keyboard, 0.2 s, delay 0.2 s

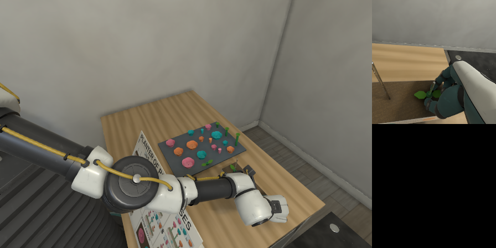R 253 633 307, 0 91 41, 100 -1 2, 10, tips 16 30 124, 15 65 125, 6 44 72, -9 41 64, -22 39 58. Base. Camera 697, -3 63 77, 100 5 0

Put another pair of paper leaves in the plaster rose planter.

> r24 z2 thumb 0 2 0 ring 0 0 1 little 0 0 1
